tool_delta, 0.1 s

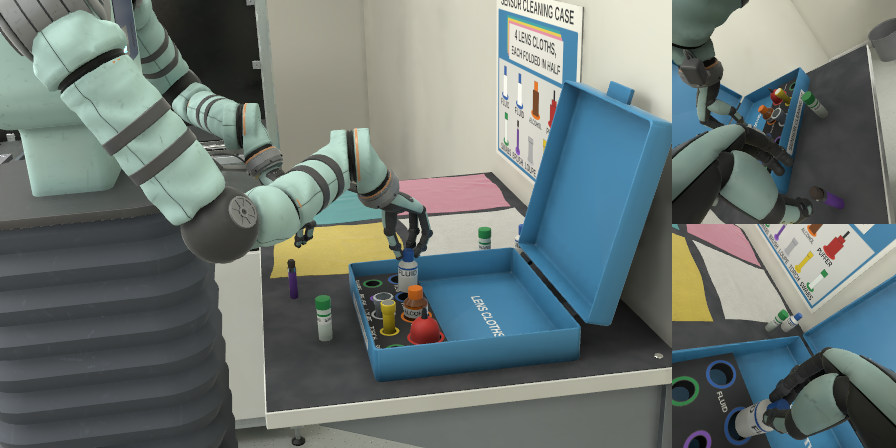R 78 486 1193, 0 100 0, 86 0 52, 9, tips 13 29 105, 18 48 105, 4 53 105. L -110 479 1268, -1 100 -1, -78 0 63, 36, tips 13 -15 105, 18 -64 106, 4 -64 105. Base. Camera 591, -2 34 94, 100 7 0

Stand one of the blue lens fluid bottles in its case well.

R501500502500499500491t500508498i500496498m501494498 L500500500500500500500t500501500i500500500 B500500500
